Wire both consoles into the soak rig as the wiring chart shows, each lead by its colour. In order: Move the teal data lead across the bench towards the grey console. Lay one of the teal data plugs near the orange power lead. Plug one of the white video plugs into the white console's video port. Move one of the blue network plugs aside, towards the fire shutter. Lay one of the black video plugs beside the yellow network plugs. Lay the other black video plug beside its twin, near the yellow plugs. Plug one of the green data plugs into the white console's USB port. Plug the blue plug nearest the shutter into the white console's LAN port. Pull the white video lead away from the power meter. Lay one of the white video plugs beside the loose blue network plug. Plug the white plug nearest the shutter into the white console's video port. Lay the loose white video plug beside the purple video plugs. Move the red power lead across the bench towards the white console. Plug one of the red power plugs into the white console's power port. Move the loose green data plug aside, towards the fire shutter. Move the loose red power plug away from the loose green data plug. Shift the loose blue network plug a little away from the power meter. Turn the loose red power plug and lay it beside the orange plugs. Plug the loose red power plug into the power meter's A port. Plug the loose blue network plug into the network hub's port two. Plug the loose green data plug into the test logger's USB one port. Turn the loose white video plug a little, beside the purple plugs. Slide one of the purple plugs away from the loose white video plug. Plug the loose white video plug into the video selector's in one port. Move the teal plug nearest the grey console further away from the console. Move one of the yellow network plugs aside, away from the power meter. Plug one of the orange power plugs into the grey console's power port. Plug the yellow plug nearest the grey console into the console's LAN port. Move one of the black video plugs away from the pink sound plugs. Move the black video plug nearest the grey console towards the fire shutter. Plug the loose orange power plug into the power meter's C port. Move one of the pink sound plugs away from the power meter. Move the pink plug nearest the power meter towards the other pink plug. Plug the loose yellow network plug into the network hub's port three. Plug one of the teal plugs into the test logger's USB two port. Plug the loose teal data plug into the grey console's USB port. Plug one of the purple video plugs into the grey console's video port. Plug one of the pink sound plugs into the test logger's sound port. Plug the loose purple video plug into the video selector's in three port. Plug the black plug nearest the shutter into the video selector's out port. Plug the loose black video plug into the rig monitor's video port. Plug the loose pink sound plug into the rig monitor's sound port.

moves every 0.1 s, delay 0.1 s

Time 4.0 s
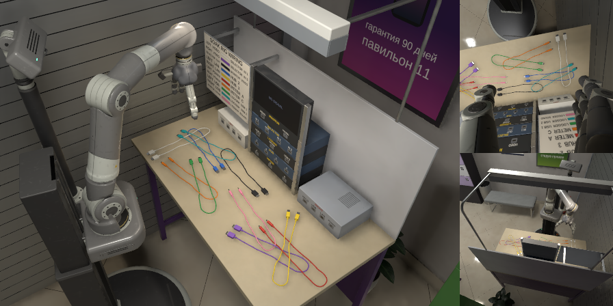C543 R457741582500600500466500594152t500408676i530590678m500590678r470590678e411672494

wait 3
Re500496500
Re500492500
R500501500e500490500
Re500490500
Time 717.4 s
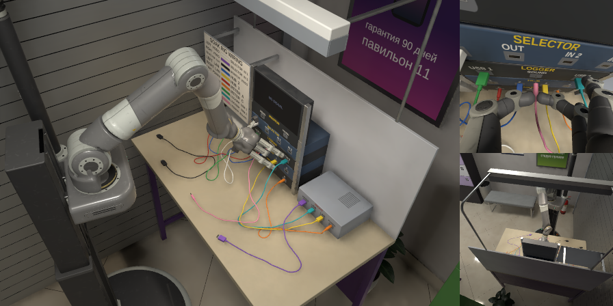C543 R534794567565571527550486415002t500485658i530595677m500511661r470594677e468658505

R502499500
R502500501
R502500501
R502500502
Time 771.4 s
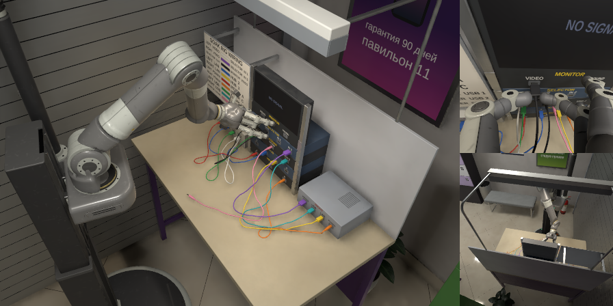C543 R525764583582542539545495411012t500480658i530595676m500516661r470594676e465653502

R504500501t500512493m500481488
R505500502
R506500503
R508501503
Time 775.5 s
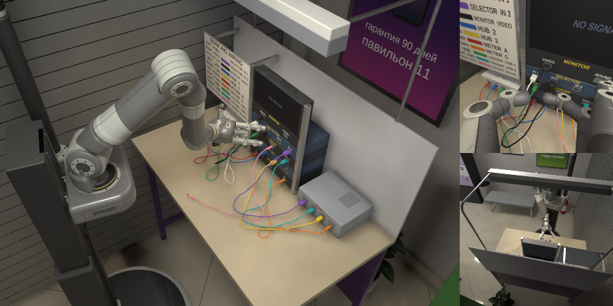C543 R506764569555543572581494442020t500477658i530619662m500521660r470623658e463645479

R485515485495481502500i500505496
R485514485496482502500i500507494r500502498
R485514485496482501500
R485513486495482501500i500505496
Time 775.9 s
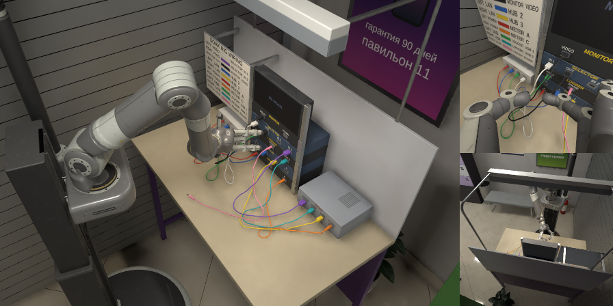C543 R499770563533549581594492466020t500477658i530621660m500521660r470623659e464647468

R485512486495482501500
R485512486495482500500r500503497
R483513485495482500500
R482514484495482500500
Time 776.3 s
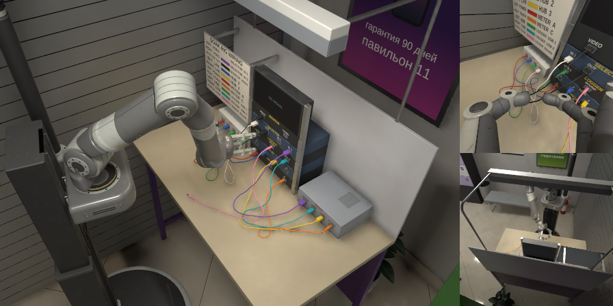C543 R491776557512554583599490492020t500477658i530625657m500521660r470623659e465649461

R480514483495481499500
R478514482495481499500
R475515481495482499500
R474516480496482498500
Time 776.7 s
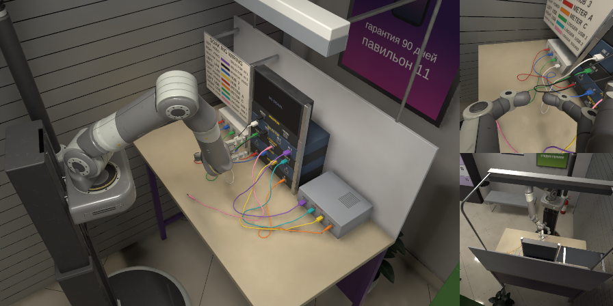C543 R481782549490560579597489520020t500477658i530625657m500521660r470622659e465649461

R472517479496482498500
R472519479495482498500
R473521480496482497500
R477526482496482497500
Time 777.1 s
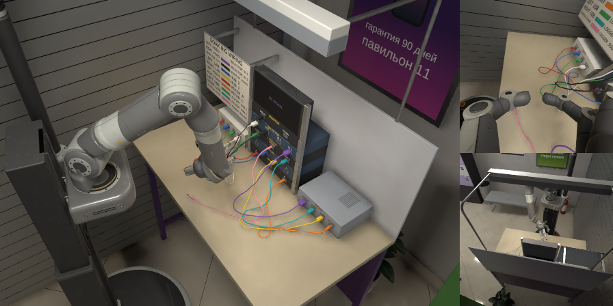C543 R469789539473565571588487546020t500477658i530625657m500521660r470622659e467651465

R481532485496482497500
R485541489497486498500e521529512
R489547492498491499500e524539506
R495547495498496499500e522540503
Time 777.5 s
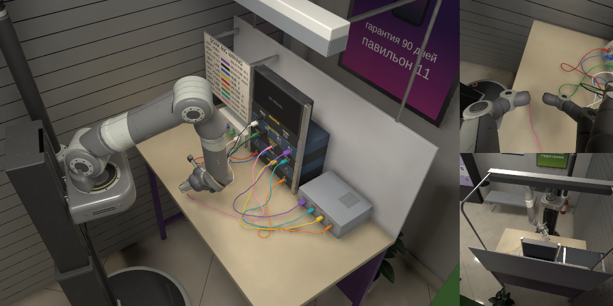C543 R460805533460569561575486565020t500477658i530625657m500521660r470622659e474660470

R499543498e519539502
R501536500e515534501
R503527501e510526501
R502514501
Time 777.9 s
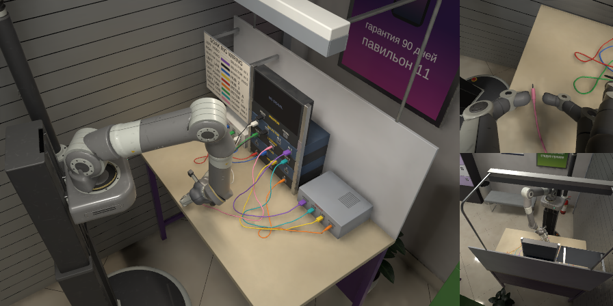C543 R460823533459569559573487567020t500477658i530625657m500521660r470622659e483677471

hold
R500500500
R500500500500500500500
hold
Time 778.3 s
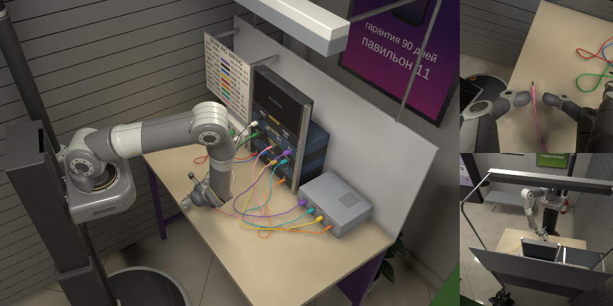C543 R460825533459570559573487567020t500477658i530625657m500521660r470622659e484681471

hold
R498505502
R497511504
R498513502
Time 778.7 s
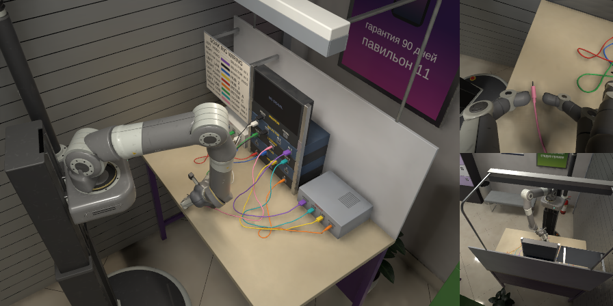C543 R460827533459570559573487567020t500477658i530625657m500521660r470622659e484682471

R500512500
R501509499
R500506500
hold
